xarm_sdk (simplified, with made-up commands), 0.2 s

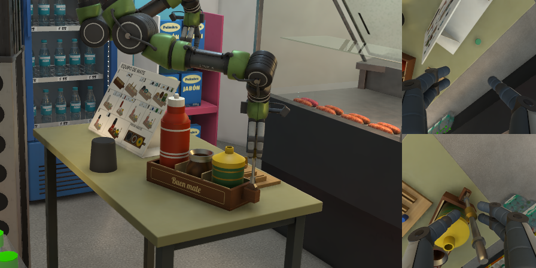R 614 -384 168, -2 -13 -99, -21 -97 13, 28, tips 0 -23 145, 12 22 146, -12 22 147. L 502 233 343, 0 0 -100, 46 89 0, 64, tips 0 41 146, 12 -40 147, -12 -40 147. Base. Camera 247 -1935 666, 13 95 -28, 99 -13 5
right.set_servo_cartesian([614.0, -384.2, 167.5, 172.6, -0.2, -12.2])
right.set_gripper_position(189)
right.move_thumb(0.0, -23.0, 144.9)
right.move_index(11.5, 22.1, 146.3)
right.move_middle(-11.5, 22.2, 146.7)
left.set_servo_cartesian([502.0, 233.4, 342.8, -179.8, 0.2, 152.3])
left.set_gripper_position(429)
left.move_thumb(0.0, 41.1, 145.8)
left.move_index(11.5, -39.8, 146.7)
left.move_middle(-11.5, -39.6, 146.9)
base.move(0.0, 0.0, 0.0)

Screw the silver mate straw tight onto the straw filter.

right.set_servo_cartesian([612.6, -383.8, 168.3, 173.2, -0.1, 21.8])
right.set_gripper_position(188)
right.move_thumb(0.0, -23.4, 144.9)
right.move_index(11.5, 22.2, 146.3)
right.move_middle(-11.5, 22.5, 146.6)
left.set_servo_cartesian([501.9, 233.5, 342.9, -179.8, 0.2, 152.3])
left.set_gripper_position(433)
left.move_thumb(0.0, 41.3, 146.1)
left.move_index(11.5, -39.5, 146.7)
left.move_middle(-11.5, -40.0, 146.9)
base.move(0.2, 0.0, 0.0)
